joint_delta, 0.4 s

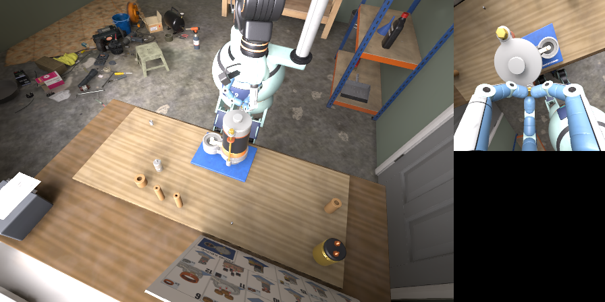R joints -19 -3 126 -8 42 167, 342 105 1014, 13 0 -99, -79 -60 -10, 7, tips 0 -11 132, 10 5 132, -10 6 132. Torso joints 251. Base. Camera 782 206 1438, -54 -17 -82, -36 93 4

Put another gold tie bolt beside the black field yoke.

R503503503506492382502t500498500i502501500m498501500
